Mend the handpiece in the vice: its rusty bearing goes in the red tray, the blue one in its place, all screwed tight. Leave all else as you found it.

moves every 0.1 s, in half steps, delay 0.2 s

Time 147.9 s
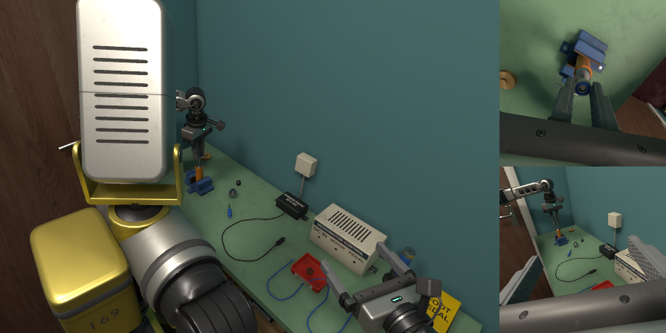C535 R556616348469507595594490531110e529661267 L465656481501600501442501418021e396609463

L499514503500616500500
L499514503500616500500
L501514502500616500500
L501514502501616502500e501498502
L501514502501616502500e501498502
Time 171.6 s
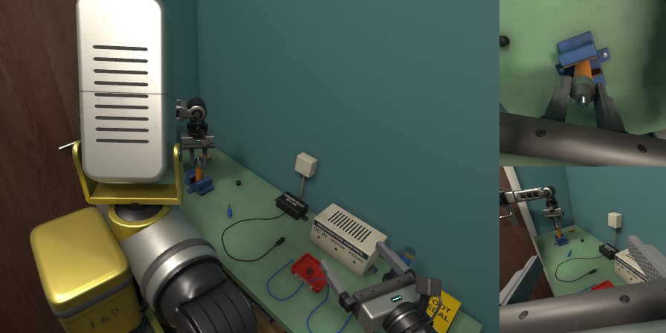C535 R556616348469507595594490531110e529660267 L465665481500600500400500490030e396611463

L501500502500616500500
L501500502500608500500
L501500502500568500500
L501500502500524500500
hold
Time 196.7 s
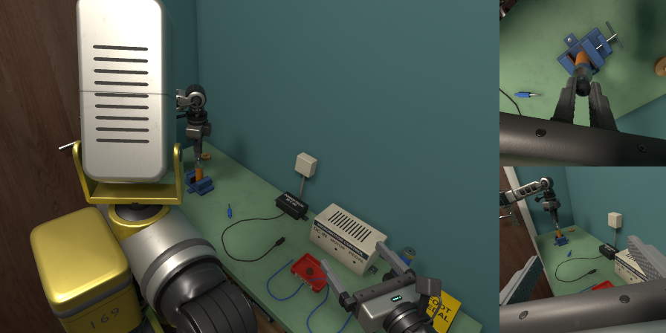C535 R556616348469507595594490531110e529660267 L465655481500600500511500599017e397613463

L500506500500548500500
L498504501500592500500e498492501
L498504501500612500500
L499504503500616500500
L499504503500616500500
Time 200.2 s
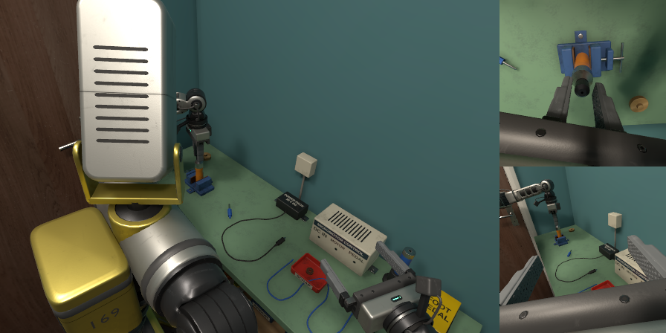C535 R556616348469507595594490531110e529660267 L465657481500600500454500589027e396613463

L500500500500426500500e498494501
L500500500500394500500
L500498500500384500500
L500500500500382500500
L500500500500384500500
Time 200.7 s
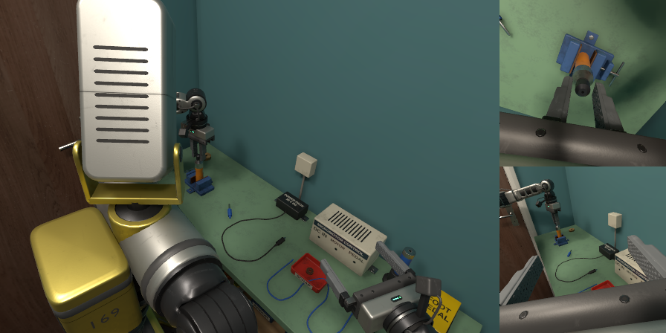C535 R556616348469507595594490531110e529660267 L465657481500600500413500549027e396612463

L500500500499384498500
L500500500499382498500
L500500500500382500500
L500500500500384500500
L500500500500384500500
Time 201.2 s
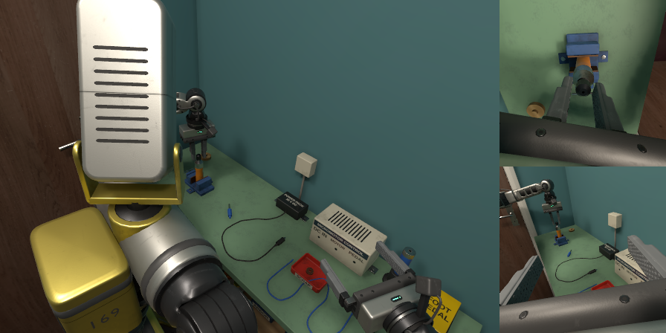C535 R556616348469507595594490531110e529660267 L465657481500600500418500443027e396612463

L500500500500382500500
L500500500500382500500
L500500500500384500500e498494501
L500500500500384500500
L500500500500382500500
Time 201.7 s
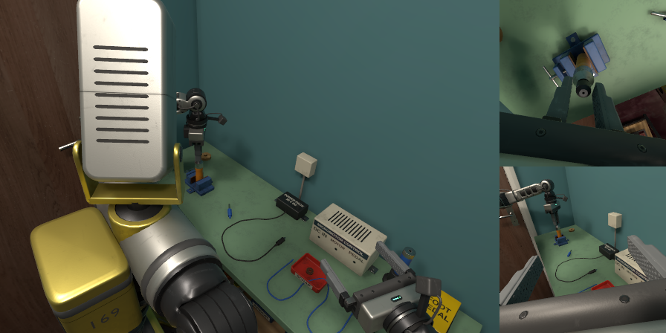C535 R556616348469507595594490531110e529660267 L465657481500600500515500401027e396613463

L499500498500382500500
L500500500500384500500
L500500500500384500500
L500500500500382500500
L500500500500382500500
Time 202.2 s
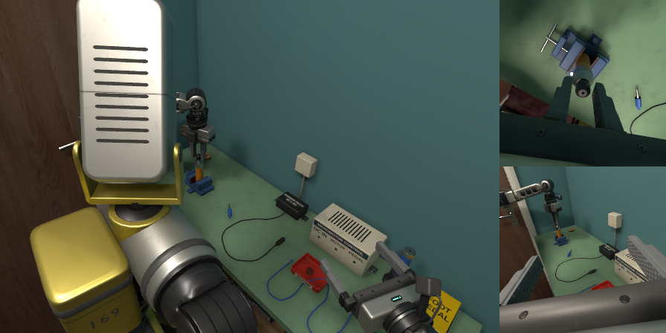C535 R556616348469507595594490531110e529660267 L465657481500600500595500470027e396612463

L500500500500384500500
L500500500500410500473
L500500500500456500500
hold
hold
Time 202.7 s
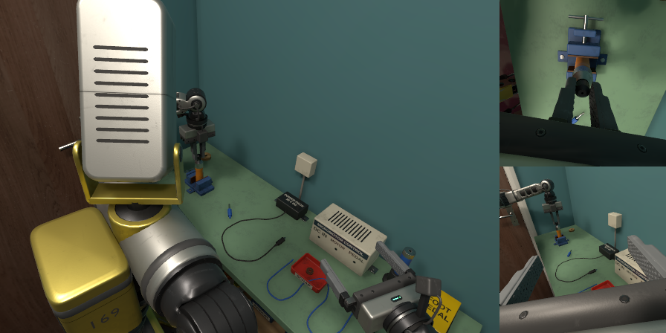C535 R556616348469507595594490531110e529660267 L465657481500600500579500561018e396613463

L502500499500528500500
L502500499500574500500
L502500499500606500500
L500500500500616500500e498494501
L500500500500618500500
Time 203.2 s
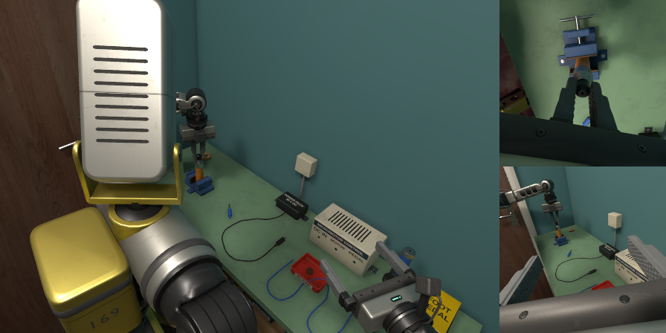C535 R556616348469507595594490531110e529660267 L465657481500600500595500530017e396613463

L500500500500618500500
L500500500500618500500
L500500500500616500500
L500500500500616500500
L500500500500618500500
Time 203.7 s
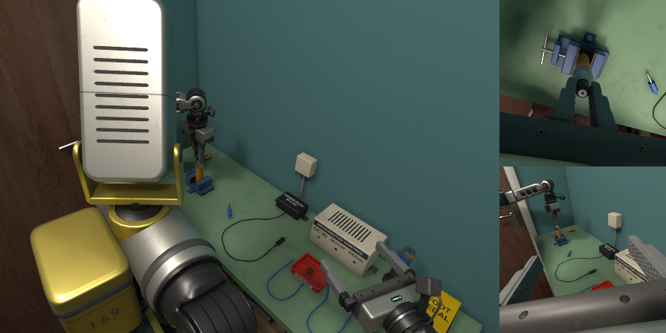C535 R556616348469507595594490531110e529660267 L466657481500600500568500427017e396612463

L500500500500618500500
L500500500500616500500
L498500501500616500500
L499500503500618500500
L499500503500618500500
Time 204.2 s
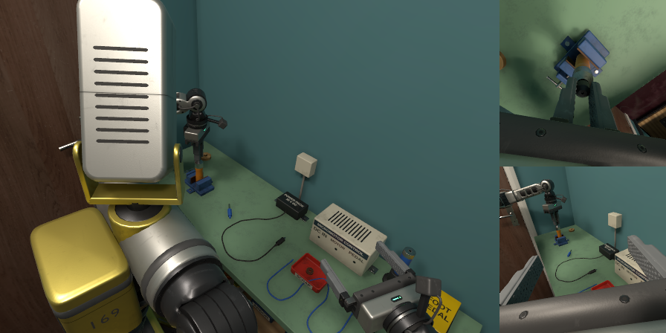C535 R556616348469507595594490531110e529660267 L466657481500600500465500406017e396613463

L499500503500616500500e498492501
L501500502500616500500
L501500502500616500500
L501500502500618500500
L501500502500618500500
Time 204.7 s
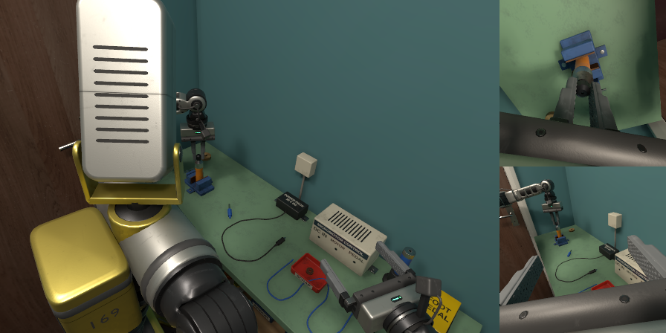C535 R556616348469507595594490531110e529660267 L465657481500600500400500490017e396612463

L501500502500616500500
L501500502500616500500
L501500502500590500500
L501500502500544500500
hold
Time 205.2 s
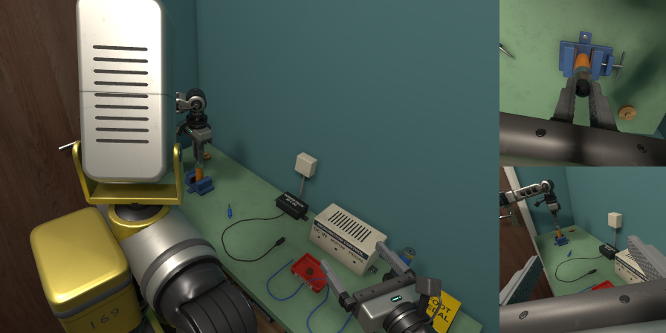C535 R556616348469507595594490531110e529660267 L465657481500600500445500584017e396612463

hold
L503500501500500500510
hold
hold
L500500500
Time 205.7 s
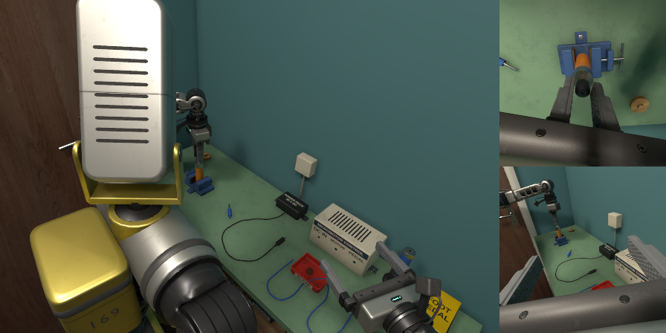C535 R556616348469507595594490531110e529660267 L465657481500600500455500589022e396612463

L500500500500490500500
L500500500500450500500
L500500500500406500500
L500500500500386500500
L500500500500384500500
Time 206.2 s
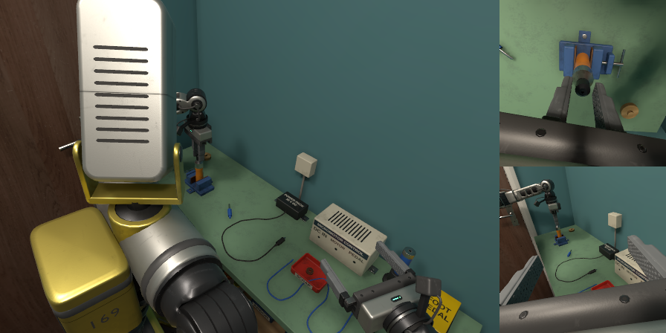C535 R556616348469507595594490531110e529660267 L465657481500600500433500574027e396612463

L500500500500384500500
L500500500500382500500
L500500500500382500500
L500500500500384500500e498492501
L500500500500384500500
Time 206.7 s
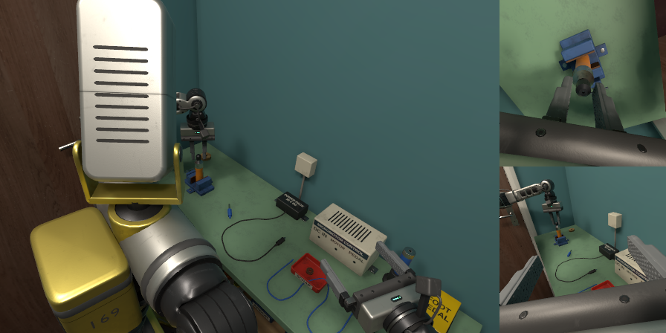C535 R556616348469507595594490531110e529660267 L465657481500600500404500473027e396613463

L500500500500382500500
L500502500500382500500
L500500500500384500500
L500500500500384500500
L500500500500382500500
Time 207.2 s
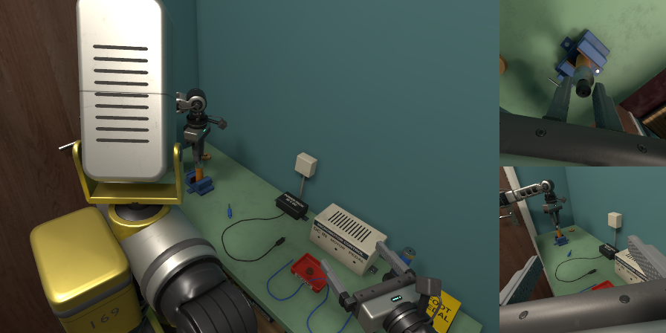C535 R556616348469507595594490531110e529660267 L465658481500600500482500402027e396612463

L500500500500382500500
L500500500500384500500
L500500500500384500500
L500500500500382500500
L500500500500382500500
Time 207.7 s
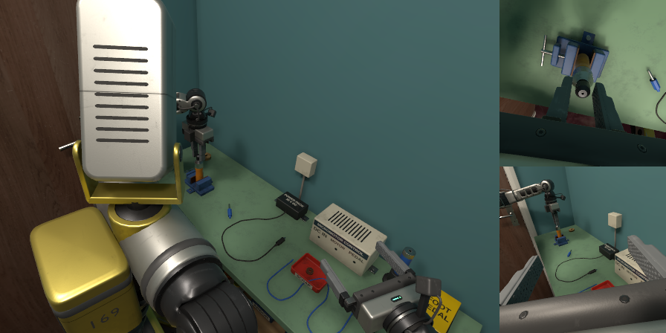C535 R556616348469507595594490531110e529660267 L466657481500600500580500440027e396612463

L500500500500384500500
L500500500500384500500
L500500500500390500473
L500500500498432501500
L502500499500476500500
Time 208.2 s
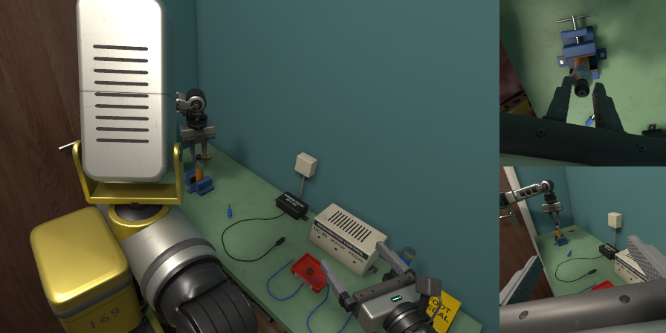C535 R556616348469507595594490531110e529660267 L465657481501600500589499545027e396613463

hold
L500500500500510500500
L500500500500552500500e501492502
L502500499500594500500
L502500499500612500500
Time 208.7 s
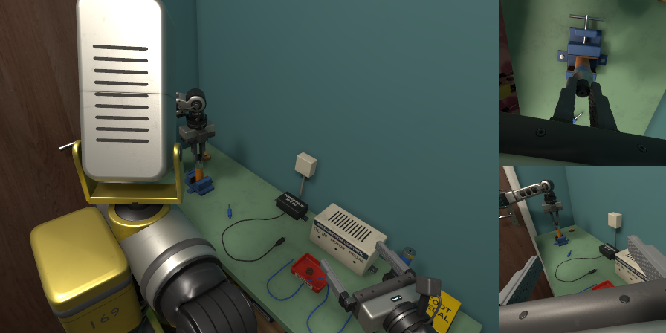C535 R556616348469507595594490531110e529660267 L465657481500600500583500556017e396613463

L500500500500616500500
L500500500500618500500
L500500500500618500500
L500500500500616500500
L500500500500616500500
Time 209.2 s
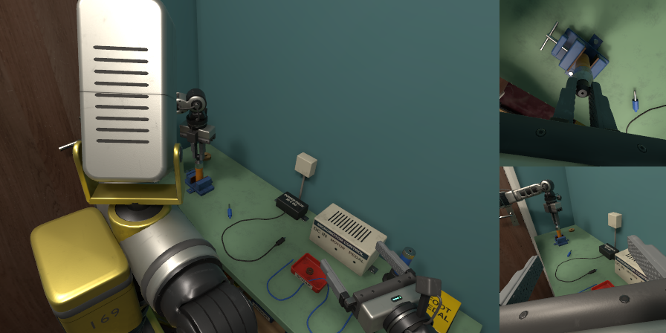C535 R556616348469507595594490531110e529660267 L465658481500600500589500454017e396612463

L500500500500618500500
L500500500500618500500
L500500500500616500500
L500500500500616500500
L500500500500618500500
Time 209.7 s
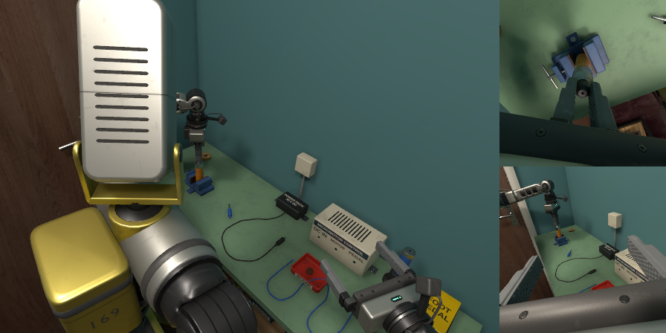C535 R556616348469507595594490531110e529660267 L466658481500600500498500400017e396613463

L501500502500618500500
L501500502500618500500e498494501
L501500502500616500500
L501500502500616500500
L501500502500618500500
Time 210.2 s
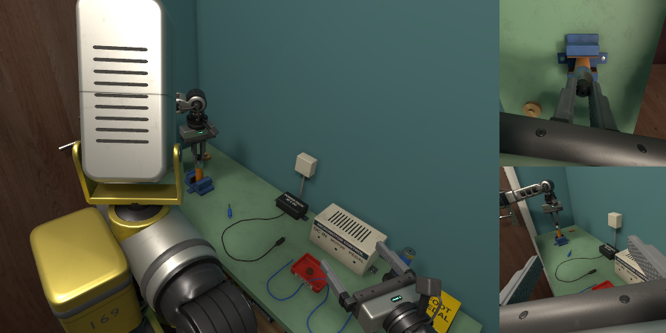C535 R556616348469507595594490531110e529660267 L465658481500600500409500458017e396612463

L501500502500618500500
L501500502500616500500
L501500502500616500500
L501500502500610500500
L501500502500568500500
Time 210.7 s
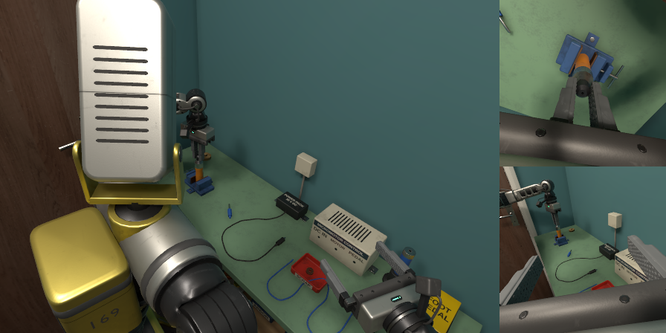C535 R556616348469507595594490531110e529660267 L465658481500600500422500563017e396612463

L501500502500524500500
hold
hold
L503500501500498500510
hold
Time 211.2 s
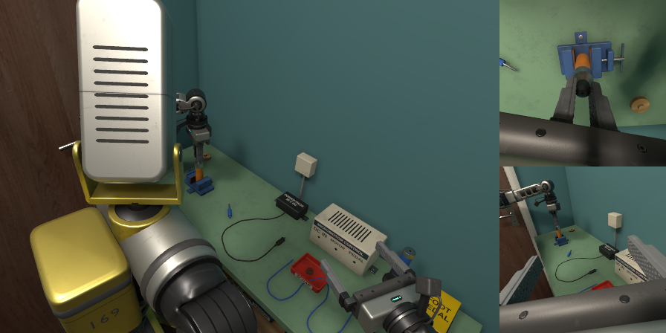C535 R556616348469507595594490531110e529660267 L465658481500600500455500589017e396613463

hold
hold
L500500500500492500500
L500500500500450500500
L500500500500406500500
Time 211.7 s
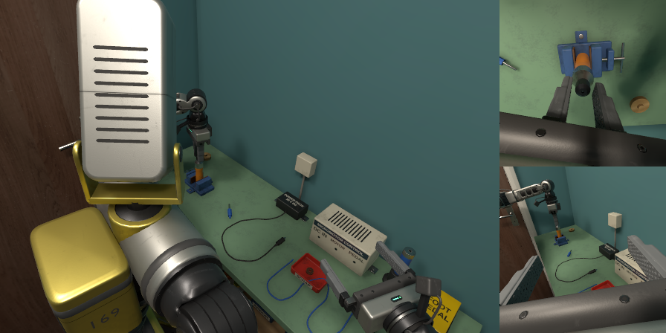C535 R556616348469507595594490531110e529660267 L466658481500600500454500589027e396613463

L500500500500388500500
L500500500500384500500
L500500500500382500500
L500500500500382500500e498492501
L500500500500382500500
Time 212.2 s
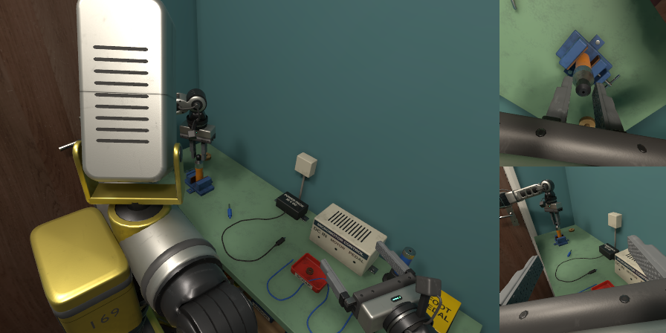C535 R556616348469507595594490531110e529660267 L466658481500600500402500518027e396613463

L500498500500382500500
L497500499500384500500
L500500500500384500500
L500500500500382500500
L500500500500382500500
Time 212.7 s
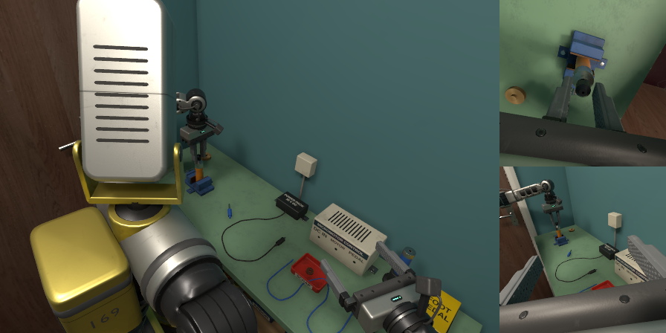C535 R556616348469507595594490531110e529660267 L465658481500600500441500419027e396612463

L500500500500384500500
L500500500500384500500
L500500500500384500500
L500500500500382500500
L500500500500382500500
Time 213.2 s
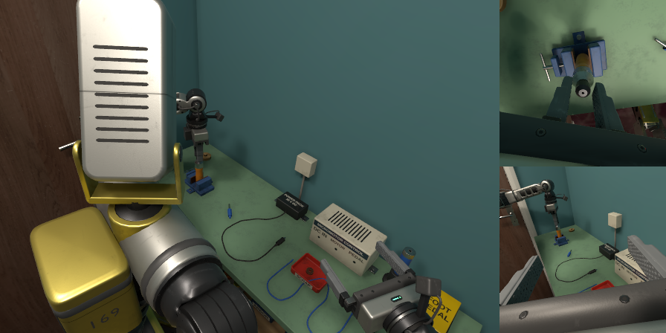C535 R556616348469507595594490531110e529660267 L465658481500600500547500411027e396613463

L500500500500384500500
L500500500500384500500
L500500500500382500500
L500500500500382500500e498494501
L500500500500392500473
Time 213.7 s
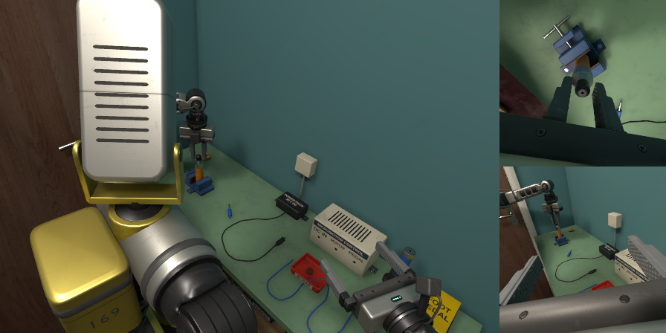C535 R556616348469507595594490531110e529660267 L465658481500600500600500503027e396613463

L500500500500432500500
hold
hold
L500500500500508500500
L500502500500550500500
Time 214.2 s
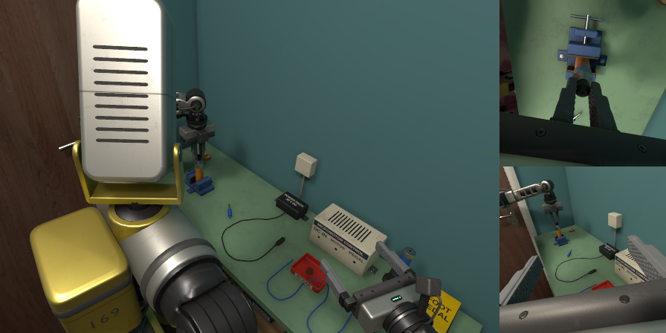C535 R556616348469507595594490531110e529660267 L465658481500600500579500562017e396612463

L500502500500594500500
L500502500500612500500
L500502500500616500500
L500502500500618500500
L500502500500618500500
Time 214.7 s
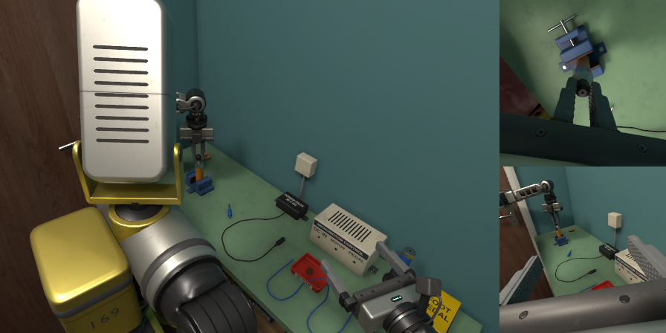C535 R556616348469507595594490531110e529660267 L465658481500600500600500497017e396612463

L500502500500616500500
L500502500500616500500
L500502500500618500500
L500502500502618499500
L500502500502618499500
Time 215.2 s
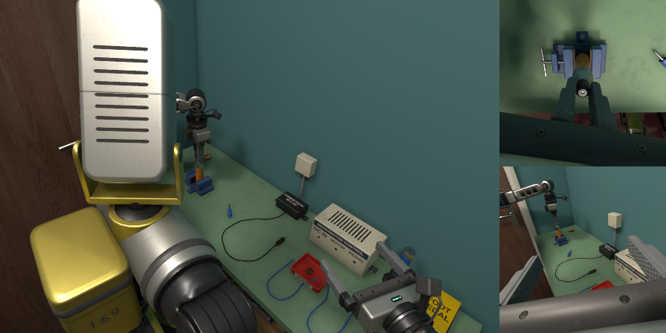C535 R556616348469507595594490531110e529660267 L465658481500600500541500409017e396613463

L500502500500618500500e498494501
L501502502500616500500
L501502502500616500500
L501502502500618500500
L501502502502618499500
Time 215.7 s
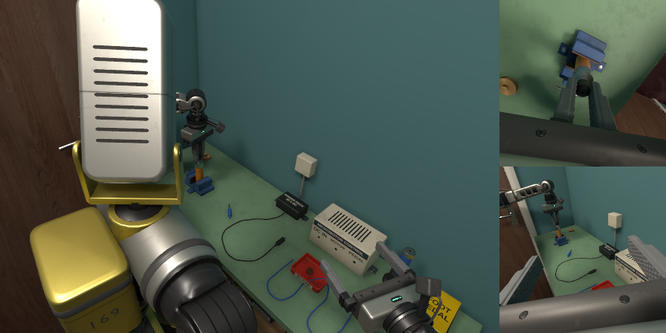C535 R556616348469507595594490531110e529660267 L465658481500600500436500423017e396612463

L501502502502616499500
L501502502500616500500
L501502502500618500500
L500500500500620500500
L500500500500620500500
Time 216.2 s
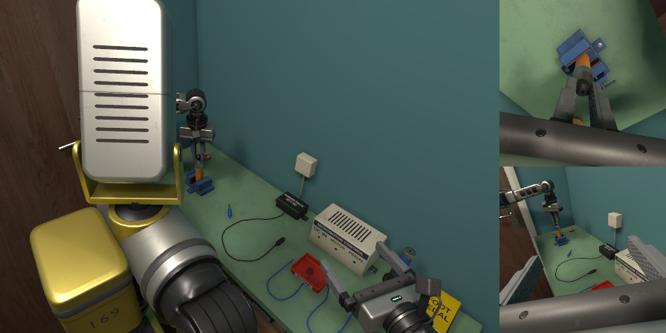C535 R556616348469507595594490531110e529660267 L465658481500600500403500523018e396613463

L500500500500610500500
L500500500500570500500
hold
hold
hold
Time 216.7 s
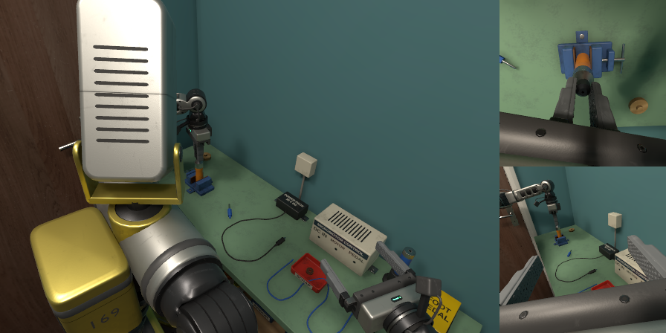C535 R556616348469507595594490531110e529660267 L466658481500600500454500589018e396613463

L500500500500500500517
hold
hold
hold
L500486500500500500517
L500464500502500499500
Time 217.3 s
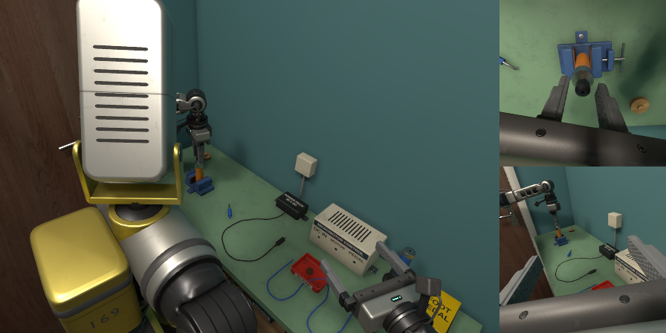C535 R556616348469507595594490531110e529660267 L465658481500600500454500589034e396613463

L499442496508494497525
L498430488516486492500
L499430484523478488520
L498438482527474485500
L498450482526476483513
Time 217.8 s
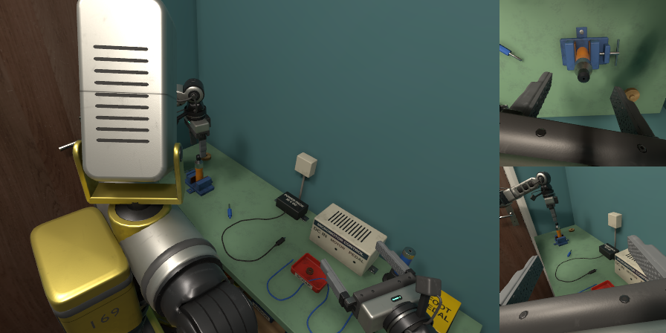C535 R556616348469507595594490531110e529660267 L465646480503600506450496586076e395611463

L499458484522480484500
L501470489515486489500
L501488496
L500498500500498500500
hold
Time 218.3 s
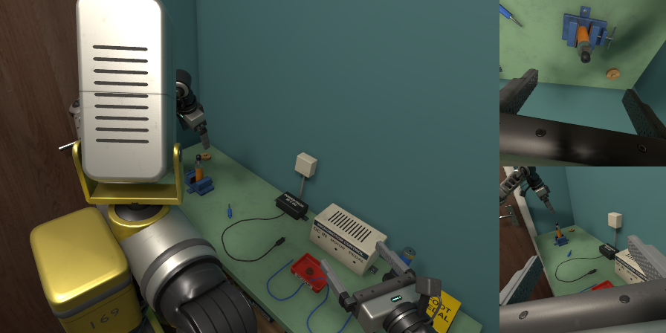C535 R556616348469507595594490531110e529660267 L465633475513595529432487572110e390607460

hold
hold
hold
hold
hold
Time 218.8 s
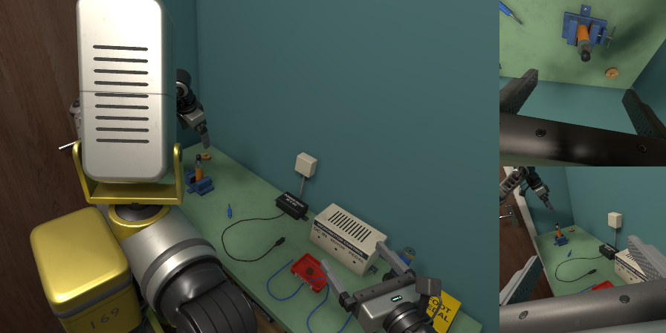C535 R556616348469507595594490531110e529660267 L465633475513595529432487572110e391607460

hold
hold
hold
hold
hold
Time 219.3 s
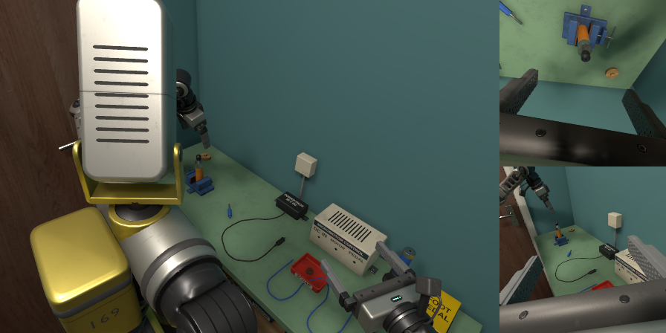C535 R556616348469507595594490531110e529660267 L465633475513595529432487572110e391607460

done
